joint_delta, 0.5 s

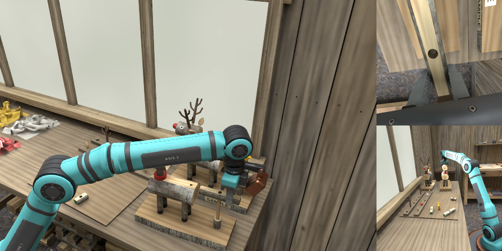R joints 53 26 56 1 97 26, 580 -671 189, 2 1 -100, 98 19 2, 29. Base. Camera -168 -979 930, 73 47 -50, 55 -84 1

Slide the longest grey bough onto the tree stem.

R500488600500412498496 B500500500
